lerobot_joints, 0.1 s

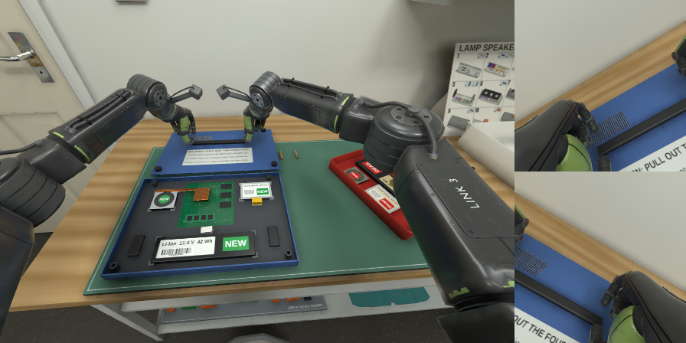R joints 95 13 -97 54 78 -58 54, 687 -47 813, -4 18 -98, 100 -5 -5, 15, tips 17 25 107, 17 68 108, 6 43 74, -10 40 66, -22 39 60. L joints 86 21 -75 55 69 -64 35, 695 126 817, -5 -17 -98, -100 5 4, 22, tips 17 -21 106, 17 -73 107, 6 -44 74, -10 -41 66, -21 -39 60. Torso joints 231. Base. Head -7 43. Camera 106 -10 1205, 72 -9 -68, -12 -99 0
{"right_j1.pos": 95.2, "right_j2.pos": 12.9, "right_j3.pos": -96.7, "right_j4.pos": 54.4, "right_j5.pos": 77.5, "right_j6.pos": -58.0, "right_j7.pos": 53.7, "right_grip.pos": 16, "right_thumb_x.pos": 17.4, "right_thumb_y.pos": 25.0, "right_thumb_z.pos": 106.7, "right_index_x.pos": 17.4, "right_index_y.pos": 67.9, "right_index_z.pos": 108.0, "right_middle_x.pos": 5.8, "right_middle_y.pos": 43.1, "right_middle_z.pos": 74.1, "right_ring_x.pos": -9.7, "right_ring_y.pos": 40.3, "right_ring_z.pos": 66.5, "right_little_x.pos": -21.6, "right_little_y.pos": 39.1, "right_little_z.pos": 59.9, "left_j1.pos": 86.1, "left_j2.pos": 21.5, "left_j3.pos": -75.5, "left_j4.pos": 55.2, "left_j5.pos": 68.9, "left_j6.pos": -64.2, "left_j7.pos": 34.9, "left_grip.pos": 23, "left_thumb_x.pos": 16.6, "left_thumb_y.pos": -21.4, "left_thumb_z.pos": 106.2, "left_index_x.pos": 16.8, "left_index_y.pos": -72.6, "left_index_z.pos": 107.3, "left_middle_x.pos": 6.3, "left_middle_y.pos": -43.6, "left_middle_z.pos": 74.3, "left_ring_x.pos": -9.8, "left_ring_y.pos": -40.6, "left_ring_z.pos": 66.4, "left_little_x.pos": -21.1, "left_little_y.pos": -38.7, "left_little_z.pos": 59.8, "t1.pos": 230.6, "forward.pos": 0.0, "left.pos": 0.0, "turn_left.pos": 0.0, "pan.pos": -7.1, "tilt.pos": 43.0}

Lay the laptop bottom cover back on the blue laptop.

{"right_j1.pos": 95.2, "right_j2.pos": 12.9, "right_j3.pos": -96.7, "right_j4.pos": 54.4, "right_j5.pos": 77.5, "right_j6.pos": -58.0, "right_j7.pos": 53.6, "right_grip.pos": 16, "right_thumb_x.pos": 17.4, "right_thumb_y.pos": 24.9, "right_thumb_z.pos": 106.7, "right_index_x.pos": 17.3, "right_index_y.pos": 68.0, "right_index_z.pos": 108.1, "right_middle_x.pos": 5.8, "right_middle_y.pos": 43.1, "right_middle_z.pos": 74.2, "right_ring_x.pos": -9.7, "right_ring_y.pos": 40.3, "right_ring_z.pos": 66.6, "right_little_x.pos": -21.4, "right_little_y.pos": 39.1, "right_little_z.pos": 60.0, "left_j1.pos": 85.8, "left_j2.pos": 21.3, "left_j3.pos": -75.5, "left_j4.pos": 55.0, "left_j5.pos": 68.7, "left_j6.pos": -64.0, "left_j7.pos": 34.9, "left_grip.pos": 23, "left_thumb_x.pos": 16.2, "left_thumb_y.pos": -20.7, "left_thumb_z.pos": 106.8, "left_index_x.pos": 16.8, "left_index_y.pos": -72.7, "left_index_z.pos": 107.2, "left_middle_x.pos": 6.3, "left_middle_y.pos": -43.7, "left_middle_z.pos": 74.4, "left_ring_x.pos": -9.8, "left_ring_y.pos": -40.7, "left_ring_z.pos": 66.5, "left_little_x.pos": -20.8, "left_little_y.pos": -38.8, "left_little_z.pos": 59.8, "t1.pos": 230.6, "forward.pos": 0.0, "left.pos": 0.0, "turn_left.pos": 0.0, "pan.pos": -7.1, "tilt.pos": 43.0}
